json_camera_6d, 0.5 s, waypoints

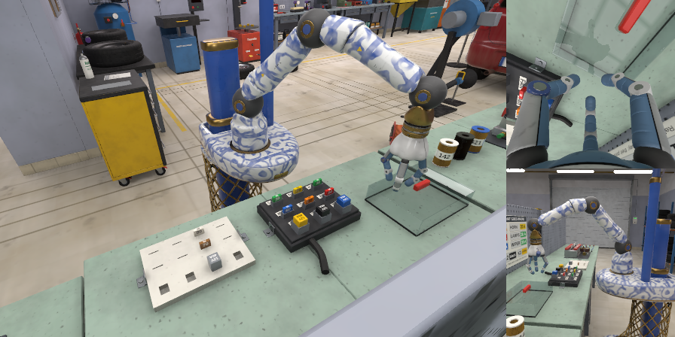R 404 36 766, 3 83 56, 47 48 -74, 38, tips 0 -27 146, 24 14 147, -23 13 147. Base. Camera 1450, -4 -83 -56
{"arm": {"position": [0.404, 0.036, 0.766], "rotation": [0.882, -0.283, 0.376, 0.470, 0.479, -0.741], "gripper": 0.038, "thumb": [0.000, -0.027, 0.146], "index": [0.024, 0.014, 0.147], "middle": [-0.023, 0.013, 0.147]}, "base": [0.000, 0.000, 0.000]}

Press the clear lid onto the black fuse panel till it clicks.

{"arm": {"position": [0.509, 0.018, 0.808], "rotation": [0.882, -0.288, 0.374, 0.470, 0.477, -0.743], "gripper": 0.039, "thumb": [0.000, -0.027, 0.147], "index": [0.024, 0.014, 0.147], "middle": [-0.024, 0.013, 0.147]}, "base": [0.000, 0.000, 0.000]}
